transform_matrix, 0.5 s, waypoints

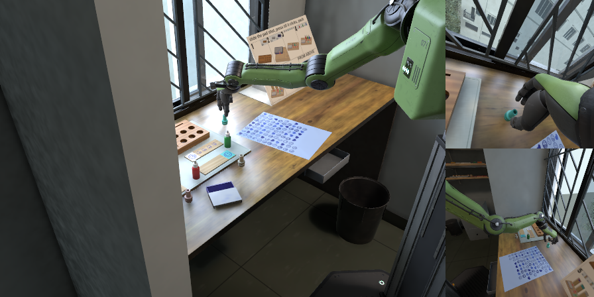R 509 -582 811, 0 0 -100, 22 -97 0, 36, tips 15 21 124, 24 72 126, 6 72 125, -10 40 66. Base. Camera 546 762 1552, -2 -82 -57, -100 3 -2
matrix: 0.975 0.224 0.001 0.509 0.224 -0.975 0.002 -0.582 0.001 -0.001 -1.000 0.811; gripper: 0.036; thumb: 0.015 0.021 0.124; index: 0.024 0.072 0.126; middle: 0.006 0.072 0.125; ring: -0.010 0.040 0.066
base: 0.000 0.000 0.000

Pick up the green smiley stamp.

matrix: 0.959 0.283 -0.001 0.507 0.283 -0.959 0.003 -0.582 0.000 -0.003 -1.000 0.783; index: 0.024 0.072 0.125; middle: 0.006 0.071 0.125; ring: -0.010 0.040 0.065
